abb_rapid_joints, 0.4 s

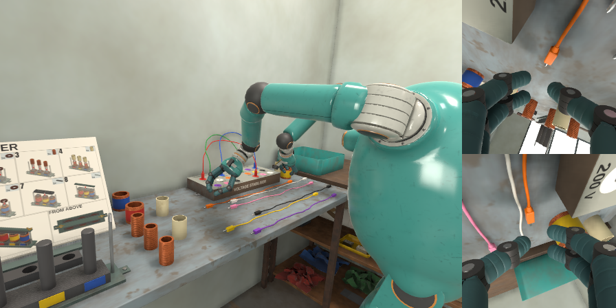R joints 109 28 -126 82 83 -76 82, 545 -215 69, 27 -63 -73, 95 4 31, 17, tips 0 -17 145, 12 17 147, -12 16 146. L joints 103 29 -121 70 -95 83 -99, 557 252 66, 12 68 -72, -93 -18 -32, 17, tips 0 18 145, 12 -16 147, -12 -16 146. Torso joints 481. Base. Camera -166 860 411, 71 -67 -21, -68 -73 5
T_ROB_R: MoveAbsJ [109.0,27.6,-125.8,82.2,82.9,-75.5,82.4], vmax, fine, tool0;
T_ROB_R: g_MoveTo 16.6;
T_ROB_R: Set_thumb [0.0,-17.3,145.5];
T_ROB_R: Set_index [11.5,16.5,146.8];
T_ROB_R: Set_middle [-11.5,16.3,146.3];
T_ROB_L: MoveAbsJ [102.7,28.5,-120.7,69.6,-94.7,83.0,-99.1], vmax, fine, tool0;
T_ROB_L: g_MoveTo 16.8;
T_ROB_L: Set_thumb [0.0,17.5,145.5];
T_ROB_L: Set_index [11.5,-16.4,146.9];
T_ROB_L: Set_middle [-11.5,-16.3,146.4];
Set_torso [481.1];
Set_base [0.0,0.0,0.0];

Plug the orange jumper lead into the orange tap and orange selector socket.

T_ROB_R: MoveAbsJ [108.3,27.2,-125.9,81.8,82.6,-75.2,82.6], vmax, fine, tool0;
T_ROB_R: g_MoveTo 16.7;
T_ROB_R: Set_thumb [0.0,-17.0,145.6];
T_ROB_R: Set_index [11.5,17.0,146.9];
T_ROB_R: Set_middle [-11.5,15.6,146.0];
T_ROB_L: MoveAbsJ [102.1,28.4,-120.7,69.3,-94.8,82.5,-99.2], vmax, fine, tool0;
T_ROB_L: g_MoveTo 16.5;
T_ROB_L: Set_thumb [0.0,17.4,145.1];
T_ROB_L: Set_index [11.5,-16.3,146.9];
T_ROB_L: Set_middle [-11.5,-15.9,146.4];
